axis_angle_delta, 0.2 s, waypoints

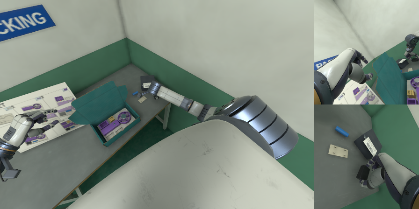R 538 -348 859, -8 -22 -97, 94 -34 0, 29, tips 15 15 124, 15 75 125, 6 43 68, -10 40 60, -21 40 55. L 540 182 1102, 41 -71 -58, -29 50 -81, 22, tips 15 -21 124, 15 -73 125, 7 -44 74, -10 -40 66, -21 -39 59. Base. Camera 107 -42 1518, 45 -33 -83, -60 -80 0

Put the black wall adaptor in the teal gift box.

right position: -0.8 3.8 2.4; rotation: 0.14 -0.03 0.99 8.6; gripper: 1.4; thumb: 0.0 1.2 -0.2; index: 0.1 -1.2 -0.2; middle: 0.0 0.0 -0.3; ring: 0.0 0.1 -0.3; little: 0.0 0.0 -0.1
left position: 0.0 0.0 0.0; gripper: 2.3; thumb: 0.0 -0.1 0.0; index: 0.0 0.1 0.0; middle: 0.0 0.0 0.0; ring: 0.0 0.0 0.0; little: 0.0 0.0 0.0
base: 0.0 0.0 0.0
